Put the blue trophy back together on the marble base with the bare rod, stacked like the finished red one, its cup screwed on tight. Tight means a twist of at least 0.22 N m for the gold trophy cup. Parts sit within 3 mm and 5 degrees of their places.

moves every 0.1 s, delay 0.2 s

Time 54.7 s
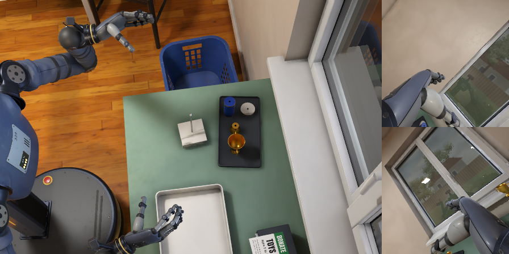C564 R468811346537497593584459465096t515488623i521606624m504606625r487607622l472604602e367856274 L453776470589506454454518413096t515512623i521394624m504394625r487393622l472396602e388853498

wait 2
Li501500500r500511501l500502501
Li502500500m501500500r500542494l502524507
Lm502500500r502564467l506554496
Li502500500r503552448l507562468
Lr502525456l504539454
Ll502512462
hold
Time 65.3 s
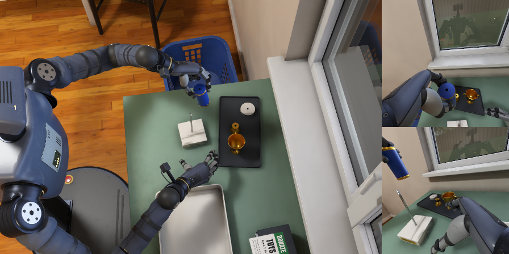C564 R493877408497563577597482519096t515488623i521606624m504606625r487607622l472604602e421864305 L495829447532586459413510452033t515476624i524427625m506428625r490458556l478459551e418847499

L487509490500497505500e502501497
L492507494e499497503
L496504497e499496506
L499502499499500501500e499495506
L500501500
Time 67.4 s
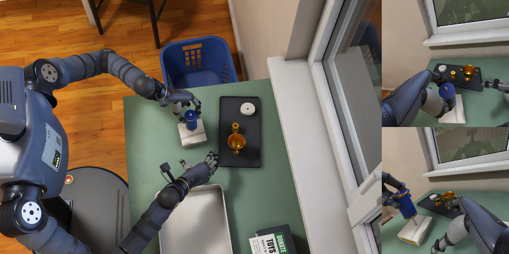C564 R493877408497563577597482519096t515488623i521606624m504606625r487607622l472604602e421864305 L487860441524589461415500447033t515476624i524427625m506428625r490458556l478459551e406857500

L499513500
L499506500
hold
hold
Lt503474492i498516496m500512496
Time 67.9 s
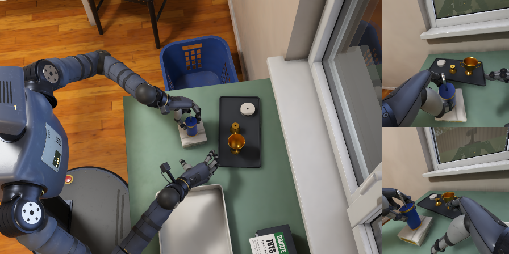C564 R493876408497563577597482519096t515488623i521606624m504606625r487607622l472604602e421864305 L487873441524589461415500447033t515476624i524427625m506428625r490457556l478459551e401860501

L500500500500500501500t501491498i499505499m500504499
L499496502t500501500i500499500m500499500
L497490504t500502500i500498500m500498500
L495479509t500503500i500497500m500497500
L492470514t500504500i500497500m500496500
L489462517t500509500i500493500m500493500r500502504l500501503
L491457519t500505500i500497500m500497500
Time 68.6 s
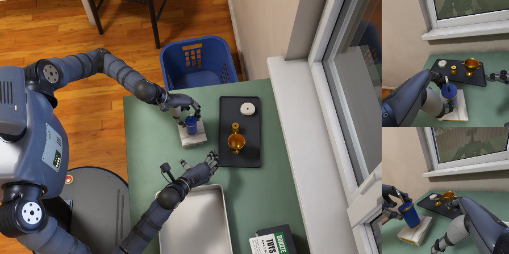C564 R493877408496563577597482519096t515488623i521606624m504606625r487607622l472604602e421864305 L486868443524589461415500447039t516479624i524424625m506426625r490457556l478459551e402858503

L502457520501499499500t500511500i500491500m501491500r500502507l501502506e511477511
L515460519503497497500t500514500i500488500m501487500l500501503
L530472515506495493500i500489500r500500504
L542484510509492490500r500500502l500500502
L548493508510491489500r500500502
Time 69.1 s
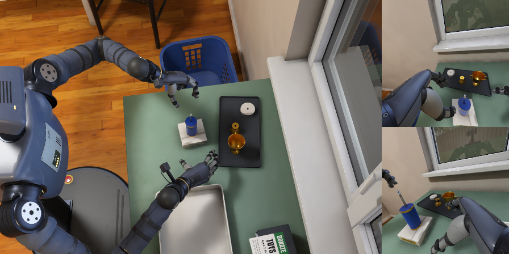C564 R493876408497563577597482519096t515488623i521606624m504606625r487607622l472604602e421864305 L485846453527589464416503445062t515492624i524413626m506415625r490460562l479461556e406848509

L549499507509491489500r500500502
L549507508506492494500l500500502
L549515508503494499500e520497481
L547523509501495504500
L544529509499494507500l501500501
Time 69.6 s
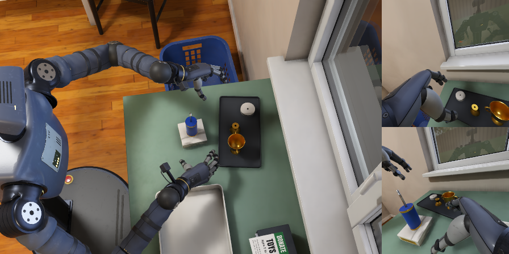C564 R493876408497563577597482519096t515488623i521606624m504606625r487607622l472604602e420864305 L511843460545588483428524435076t515499624i524407626m507408625r490459565l478461558e419847500

L539535507498493509500
L534540506498493510500
L527545505499494509500
L519548504499494509500
L511545502499495507500
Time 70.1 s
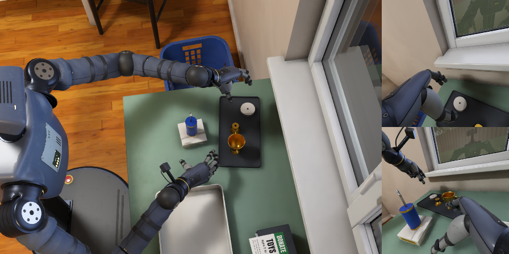C564 R493877408497563577597482519096t515488623i521606624m504606625r487607622l472604602e420864305 L534859466533593486433512427076t515499624i524407626m507408625r490459566l479461560e431844487

L505538500499496505500e504502487
L501526500499497503500
L500514500500499502500
L500508500
hold
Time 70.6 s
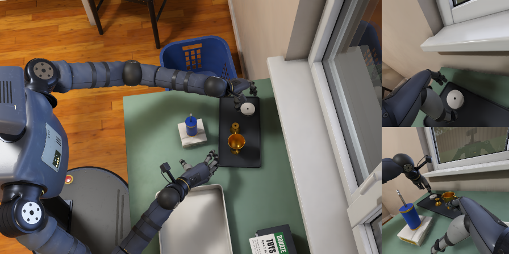C564 R493877408497563577597482519096t515488623i521606624m504606625r487607622l472604602e420864305 L539881467522596485438502422076t515499624i524408626m507408625r490459566l479461560e435845477

L499501500500499500500
hold
hold
hold
L501505499t500497500m500501500
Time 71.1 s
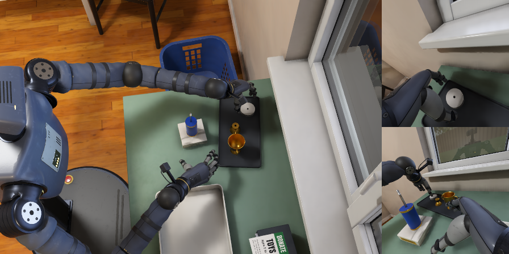C564 R493877408497563577597482519096t515488623i521606624m504606625r487607622l472604602e420864305 L539883467522597486439502421076t515499624i524408626m507408625r490459566l479461560e435845477

L502511498t500490501i499503500m500504500r500500499l500500499
L503517497t500495500i500504500m500505500r500500501l500501500
L504520496t499493500i500508500m500508500l500501500
L503518497t499490500i500511500m500512500r500500501l500500501
L502512498t500489500i500511500m500512500
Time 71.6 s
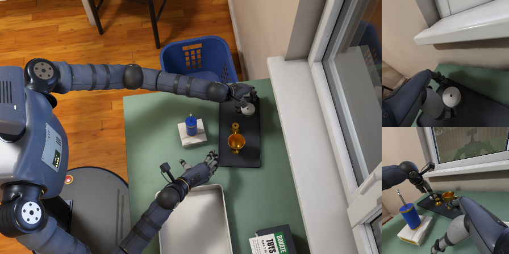C564 R493877408497563577597482519096t515488623i521606624m504606625r487607622l472604602e420864305 L540888466521597486439502421066t516493625i524411626m506412625r490460566l479461559e436846475

L501505499t500490500i500511500m500512500
Lt500501500i500501500m500501500
Lt501492499i499503499m499504499r500500498l500500498
Lt501482497i499506499m499507498r500500497l501500497
Lt502477496i499509499m499509498
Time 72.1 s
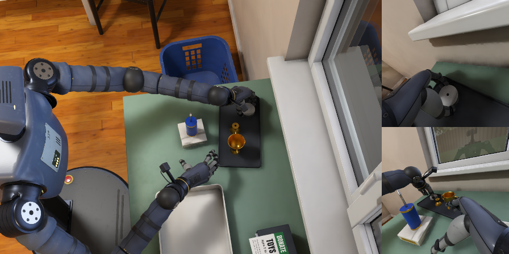C564 R493876408497563577597482519096t515488623i521606624m504606625r487607622l472604602e420864305 L541892466522597486439502421050t515487625i524421626m507422626r490460566l479461560e436846472

Li499510499m500510498r500500497l501499497
L499499500t502477495i499514498m500513497r500500497
L499494500t501477495l500500498
L500485500r500500497l500500498
L500476500
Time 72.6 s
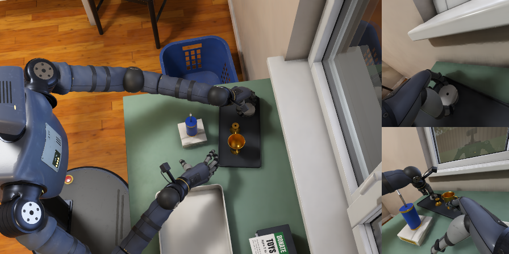C564 R493877408497563577597482519096t515488623i521606624m504606625r487607622l472604602e420864305 L541892465522597486439502421048t515484624i524421625m506422625r490460562l479460556e436846472

L500469501r500500497l500499498
L500465500
L500467499r500499497l500499498
L500474500e504489506
L500482501
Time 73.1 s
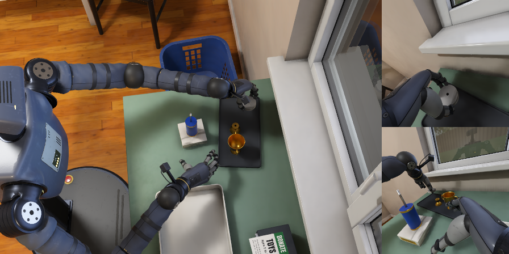C564 R493877408497563577597482519096t515488623i521606624m504606625r487607622l472604602e420864305 L541877465522597486439502421047t515484624i524421625m506422625r490460558l479460553e437843474

L499490501r499499499l500499499
L500495499
L500498499
hold
hold
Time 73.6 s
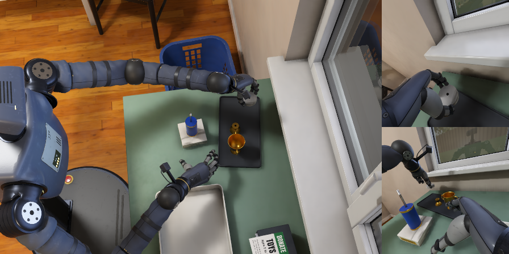C564 R493876408497563577597482519096t515488623i521606624m504606625r487607622l472604602e421864305 L541870465522597486439502421047t515484624i524421625m506422625r490458556l478458551e439840476

L497496499500502499500
L493490497500503498500
L486482495500505495500
L480476493501508493500
L474473490501511491500
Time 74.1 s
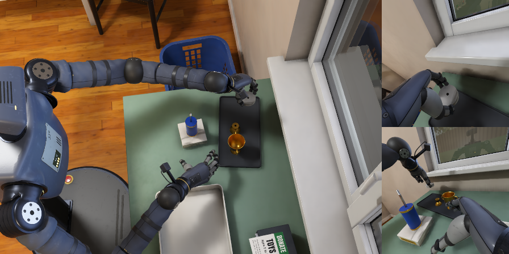C564 R493877408496563577597482519096t515488623i521606624m504606625r487607622l472604602e421864305 L539867464523596485436504423047t515484624i524421625m506422625r490458556l478458551e437840478

L470471488501514489500
L467472486501515489500
L465473485501514490500
L462474483501512493500e481501523
L458476482501509497500e487496518
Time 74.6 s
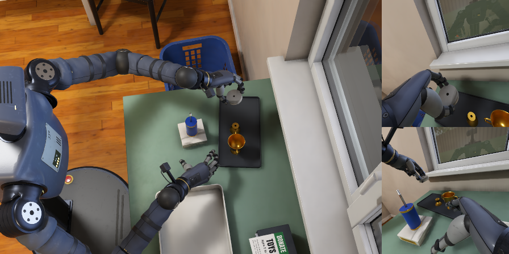C564 R493877408496563577597482519096t515488623i521606624m504606625r487607622l472604602e421864305 L524852457538591481422520440047t515484624i524421625m506422625r490458556l478458551e426846491

L457478481501506504500
L457482481501502511500
L462489483501501513500
L467496485501501512500
L472504487501500511500
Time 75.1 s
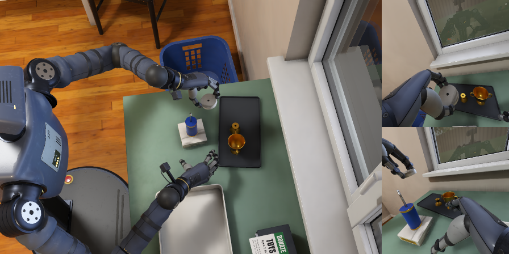C564 R493877408497563577597482519096t515488623i521606624m504606625r487607622l472604602e420864305 L501841446531593479415517450047t515485624i524422625m506422625r490458556l478458551e422845498

L476509490501500509500
L484510493501500506500
L491508495500500504500
L496504497
L498502499
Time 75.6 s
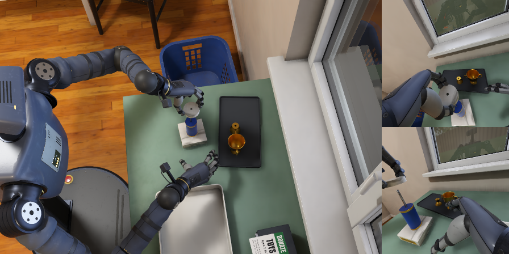C564 R493877408497563577597482519096t515488623i521606624m504606625r487607622l472604602e420864305 L488844440517597480413504450047t515485624i524422625m506422625r490458556l478458551e424845494

hold
hold
hold
L500503501501500501500
L499507502
L499511502
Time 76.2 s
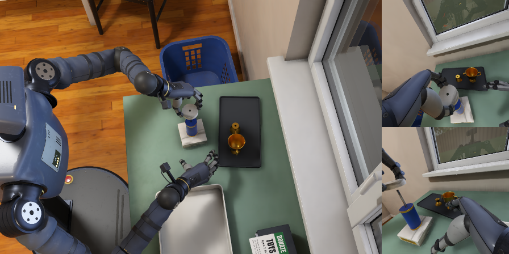C564 R493877408497563577597482519096t515488623i521606624m504606625r487607622l472604602e420864305 L487845440515597479413503450047t515485624i524422625m506422625r490458556l478458551e424846494

L500514501e493504506
L500518500
L500523500
L500526500
L499526500
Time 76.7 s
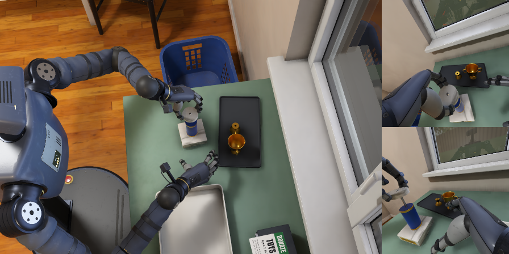C564 R493877408497563577597482519096t515488623i521606624m504606625r487607622l472604602e420864305 L487854441514597480413503450047t515485624i524422625m506422625r490458556l478458551e421848496

L499519500
L499511500
L500505500
hold
hold
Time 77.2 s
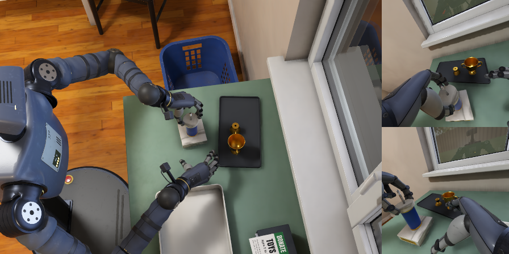C564 R493877408497563577597482519096t515488623i521606624m504606625r487607622l472604602e421864305 L487864441515597480413503450047t515484624i524421625m506422625r490458556l478458551e415853497

hold
Lt501488498i499506499m500506499r500499500
L499500500t500499500i500500501m500500501r500500499
L499495501t500501500i500498500m500498500r500501500
L498489502t500503500i500497500m500497500r500501500
L497477504t500504500i500497499m500497499
L498467507t500499500i499500500m500501500r500501510l501503509
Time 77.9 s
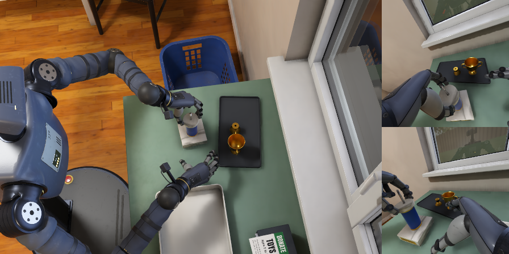C564 R493877408497563577597482519096t515488623i521606624m504606625r487607622l472604602e420864305 L487863441514597480413503450051t515486624i524419626m506420626r490459556l478458551e415853497

L508465508501499497500t501482498i499509500m500509499r500501509l501503507e512484504
L520470508502498493500t500496500i500504500m500503500r500500508l501502507
L526483506502497488500t500494500i500503500m500503500l500500502
L528495503503495484500t500506501m500498501
L528504503504494482500
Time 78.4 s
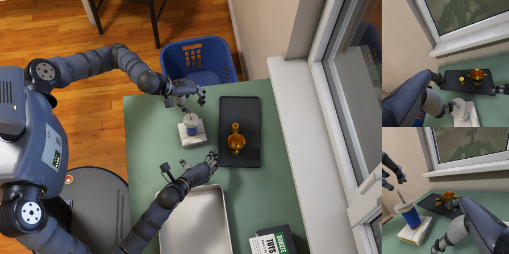C564 R493877408497563577597482519096t515488623i521606624m504606625r487607622l472604602e420864305 L492847445522596482415510449040t515479624i523423625m506424625r490460565l479461559e421846498

L530509502503496483500
L537515503498502492500
L542521504494507501500e501499499
L539527505492511507500
L533530505491513509500
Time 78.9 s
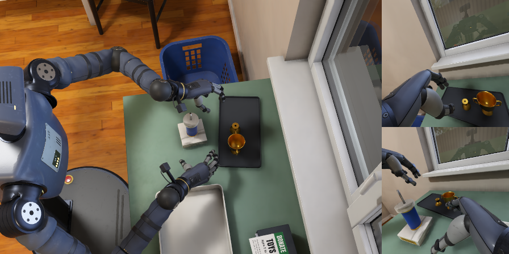C564 R493876408497563577597482519096t515488623i521606624m504606625r487607622l472604602e421864305 L511851448543589485421530446045t515483625i523423625m506423626r490459566l479461559e420849496

L526532504491513509500
L519535504491512509500
L512536503491511508500
L506534502492509506500
L502525501495506504500
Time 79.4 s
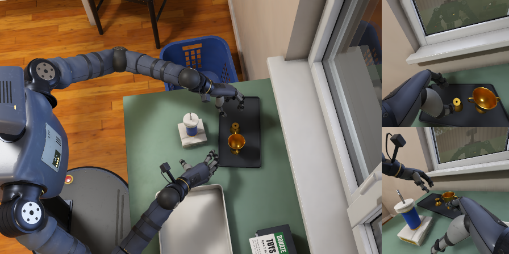C564 R493877408497563577597482519096t515488623i521606624m504606625r487607622l472604602e420864305 L525869450522590463407508463045t515483625i523423625m506423626r490459566l479461559e422848495

L501514500498503502500
L500506500499501501500
L499503500
L500501500
hold
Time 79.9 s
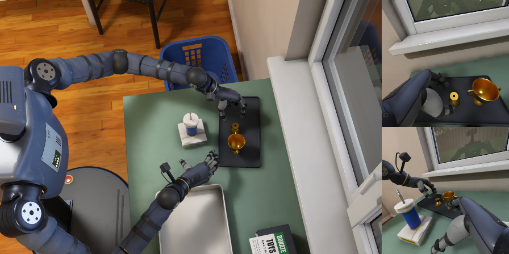C564 R493877408497563577597482519096t515488623i521606624m504606625r487607622l472604602e420864305 L526878450514588455404500471045t515483625i523423625m506423626r490459566l479461559e422849494

L500500500
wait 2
L501505498t500496500i500502500m500502500
L502510495t500490499i500504500m500505499r500500498l500500499
L503516492t500498500i500501500m500501500r500501500l501500500
L503520490t500493499i500504500m500504499r500500499l500500499
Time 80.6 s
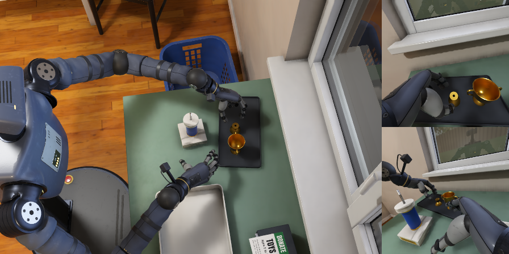C564 R493876408497563577597482519096t515488623i521606624m504606625r487607622l472604602e420864305 L526879449514588455405500470044t515483625i523423625m506423626r490459566l479461559e422850493

L502517491t500499500i500504500m500503500r500500501l500500501
L502511494t500490500i500512500m500512500r500500501e502501497
Lt500491500i500512500m500511500
Lt500491500i500511500m500511500
Lt500494499i500504499m500503499r500500499l501500499
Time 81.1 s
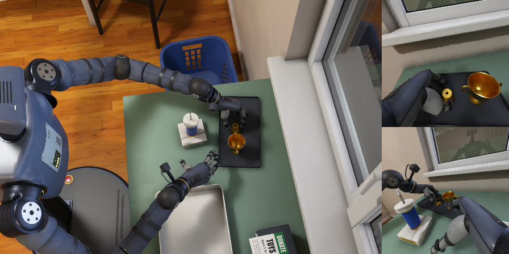C564 R493877408497563577597482519096t515488623i521606624m504606625r487607622l472604602e420864305 L528888445514588455404500470024t515472624i524433626m506433625r490460566l478461560e423852489

Lt502486495i499506497m500504497r500500497l501500497
Lt502479492i498508496m499506496
Lt502481493i498509497r500500497l501500497
L500497500t502482494i498512497m499510497r500500497l501500497
L500492500
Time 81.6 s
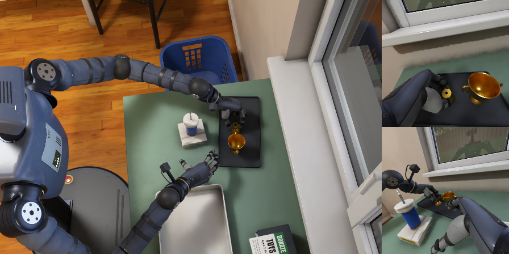C564 R493877408497563577597482519096t515488623i521606624m504606625r487607622l472604602e421864305 L528888445514588455405500470015t515467624i524437625m506437624r490460564l479461557e423852489

L500484500r500500497l500500498
L499477500r500500497l500500498
L500470500500501500500
L500466500
L500469500t503481493m500508496r500499498l500499499
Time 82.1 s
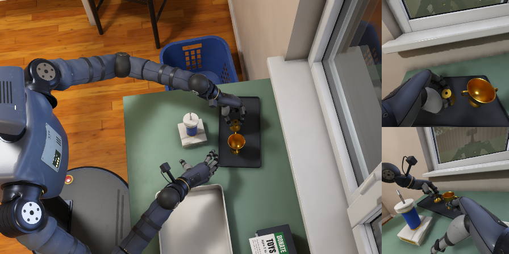C564 R493877408497563577597482519096t515488623i521606624m504606625r487607622l472604602e421864305 L528880445514588455404500470014t515467624i524437626m505438625r490460559l479461554e424850491

L500474500
L500483500
L500490500r499499499l500499499
L500495500
hold
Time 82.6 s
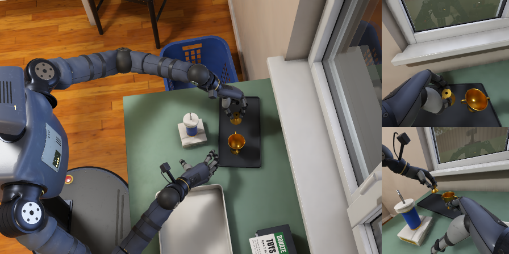C564 R493877408497563577597482519096t515488623i521606624m504606625r487607622l472604602e421864305 L528866445514588455404500471014t515467624i524437626m506438625r490459557l479460552e426845492

Li498512496r500498499l500499499
hold
L499499499
L497496499500499500500
L494492500499497500500
L488485500499494501500
L482478498499492501500
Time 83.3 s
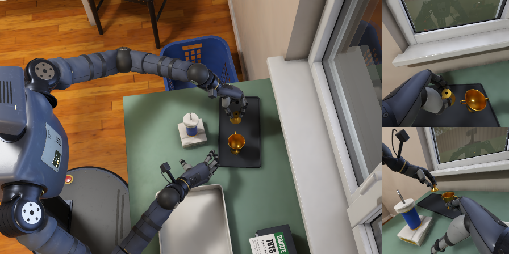C564 R493877408497563577597482519096t515488623i521606624m504606625r487607622l472604602e421864305 L528865445514588455404500471014t515467624i523437626m506438625r490457556l478458551e427845492

L477471498498489501500
L473467497498486502500
L470465497498485503500e502491505
L468464497498486502500e504489504
L464468496501490501500t502482494e503490504
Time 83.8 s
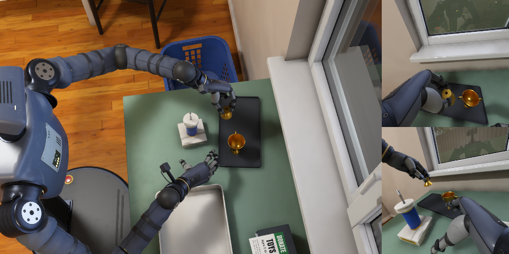C564 R493877408496563577597482519096t515488623i521606624m504606625r487607622l472604602e421864305 L517851444521587456412498453014t515467624i523437626m506438625r490457556l478458551e425844496

L461475495504495500500
L463485495506498499500
L467495496506499499500
L472505497505500500500
L477511497504500500500
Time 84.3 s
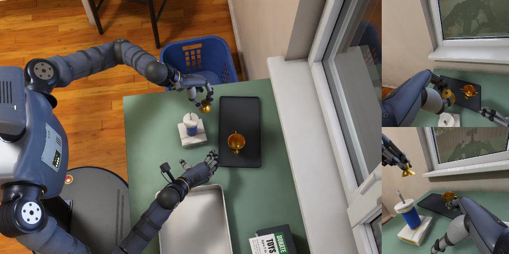C564 R493876408497563577597482519096t515488623i521606624m504606625r487607622l472604602e421864305 L498836441528588463421500439014t515467624i523437626m506438625r490457556l478458551e425839498

L484511498
L491508499501500500500
L496504499
L498502499501500501500
hold
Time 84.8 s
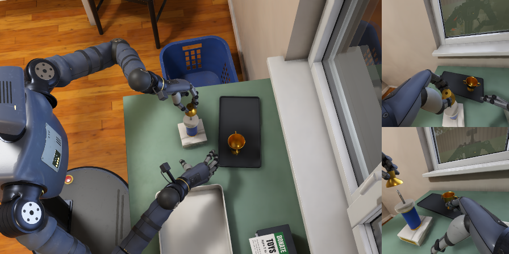C564 R493877408497563577597482519096t515488623i521606624m504606625r487607622l472604602e421864305 L487840440530590468421504439014t515467624i523438626m506438624r490457556l478458551e422842500

L500500500
hold
hold
L501503501t501481493m500507497
L501507502499500501500
L500510501
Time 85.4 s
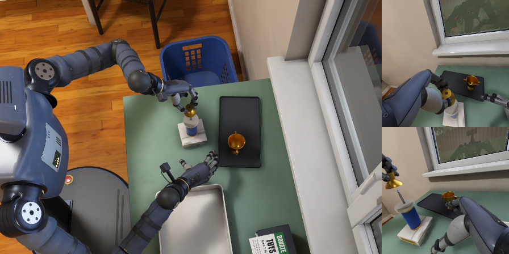C564 R493877408497563577597482519096t515488623i521606624m504606625r487607622l472604602e421864305 L487841440529591469421504439014t515467624i523438626m506438625r490457556l478458551e422842500

L500512500
L500515500
L500518500e492505505
L500520500
L500520500
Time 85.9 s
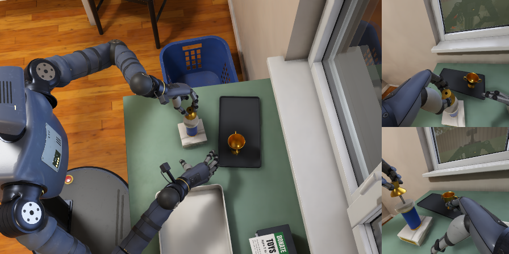C564 R493877408497563577597482519096t515488623i521606624m504606625r487607622l472604602e421864305 L487848440528590468421503439014t514467624i523438626m506438625r490457556l478458551e419845501

L500516500t503482494
L500510500
L500504500
hold
hold
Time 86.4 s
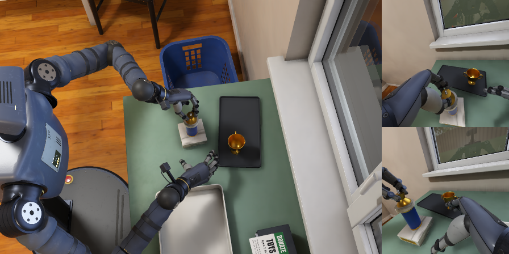C564 R493876408497563577597482519096t515488623i521606624m504606625r487607622l472604602e421864305 L487856440528590468421503439014t514467624i523438626m506438625r490457556l478458551e415848502

Lt502491497i499506498m500504499
L499500500t499500500i500500501m500500501
L498496502t500502500i500498500m500498500
L497490504t500503500i500498500m500497500
L497480507t500503500i500497499m500496499
L499473507501500499500t500499500i500501500m500500499
L515479496504499495500t500507500i500493499m500493500r500501502l500501501
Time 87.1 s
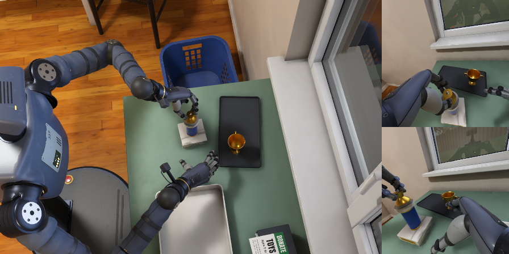C564 R493877408497563577597482519096t515488623i521606624m504606625r487607622l472604602e421864305 L486853441528591468421503439020t514470624i524435626m506435625r490457556l478458551e415847503

R500500500 L532492483507498491500t501516501i500485500m500485501r500503503l501503503
R500503503 L541502477509498488500t501524501i500477500m500476501r500502506l501502505e523499474
R499505507 L542508476510498488500t501526500i500476500m500476500r500501504e521499472
R498508515500499500500 L540512478509497498500r500500503l500500502e524498466
R497511522500498500500 L538515479507497508500r500499504l500499503e528492461
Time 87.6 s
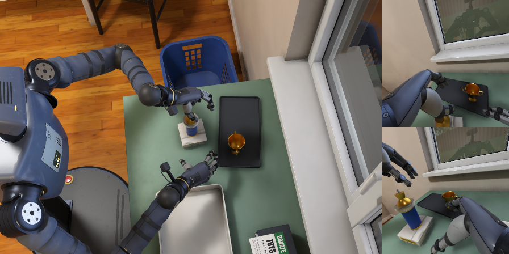C564 R493877408497563577597482519096t515488623i521606624m504606625r487607622l472604602e420865305 L499847437539589478424518438049t515484625i524420626m506420626r490460559l479461553e424844496

R498514525 L536517481506497514500
R497515526500499500500 L532518483505497516500r500500502l500500503
R496515526 L528520485505497516500r500500502
R496513524 L525522487505497516500r500501501
R496512521 L520524490505497514500
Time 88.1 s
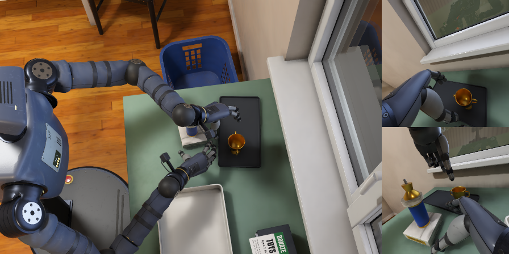C564 R491884421494563577596482521096t515488623i521606624m504606625r487607622l472604602e421868315 L520857427523597493424513436083t515502624i524404626m506404625r490459565l478460558e439839475

R496511519 L514524493504497511500l501500501
R496508518 L508519496502498507500
R496506517 L503512499501499504500
R497504513 L500506500
R498503509t500504501i500496501m500496500r500496500l500497502
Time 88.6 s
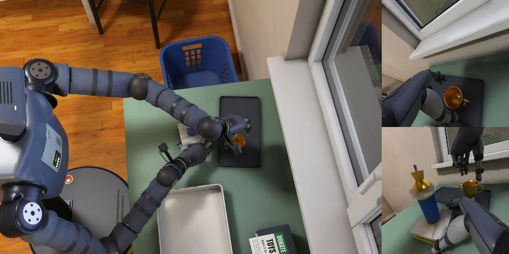C564 R489890432494563577596482521096t515488623i521606624m504606625r487607622l472604602e420872325 L528868423501600499426500433083t515502624i524404626m506404625r490460566l479461560e446834457

R498501504t500509501i500491501m500494500r500493500l500495503 L500501500501500500500
Rt500510503i500495502m500498501r500495500l500496502
R499500500t500524504i500491503m500495501
R498500500t501538501i499483503m500490501r500494501
R499500500t502543501i499481503m500488501
